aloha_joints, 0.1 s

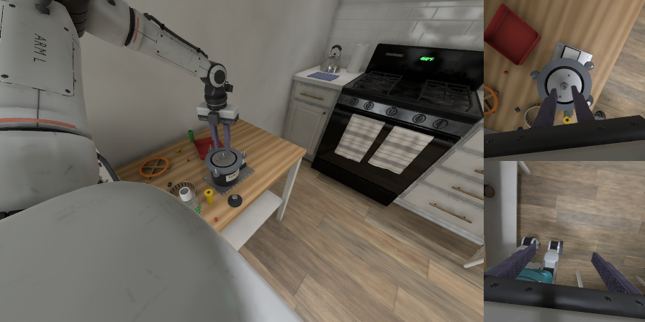R joints 139 52 -103 121 -51 97 -111, 313 -202 355, 0 0 -100, 0 -100 0, 128. L joints -27 133 -1 95 130 -56 33, 436 471 182, 4 1 -100, 49 -87 1, 33. Torso joints 366. Base. Head 45 42. Camera 130 59 561, 53 52 -67, 71 -71 0
[-0.475, 2.316, -0.024, 1.664, 2.269, -0.978, 0.580, 0.25, 2.426, 0.902, -1.797, 2.115, -0.892, 1.696, -1.946, 1.00, 0.366, 0.000, 0.000, 0.000, 0.783, 0.732]

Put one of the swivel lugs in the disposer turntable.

[-0.390, 2.273, -0.035, 1.677, 2.228, -1.049, 0.601, 0.23, 2.426, 0.902, -1.797, 2.117, -0.893, 1.695, -1.944, 1.00, 0.366, 0.000, 0.000, 0.000, 0.782, 0.732]
